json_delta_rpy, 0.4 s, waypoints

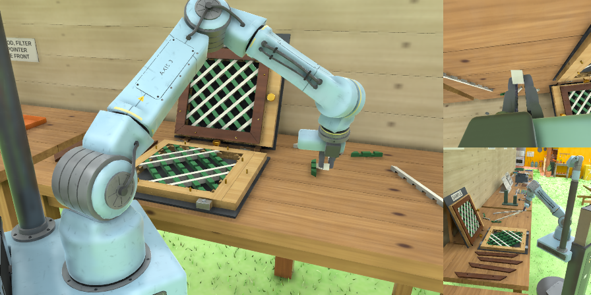R 599 -35 161, 24 26 -94, -74 67 0, 11. Base. Camera -24 -606 524, 45 81 -37, 87 -49 0

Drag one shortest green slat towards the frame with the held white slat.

{"arm": {"position": {"x": -40.2, "y": 23.9, "z": -0.1}, "rotation": {"roll": -0.1, "pitch": 0.4, "yaw": 0.1}, "grip": 0.00}, "base": {"forward": -0.1, "left": 0.1, "turn_left": 0.0}}
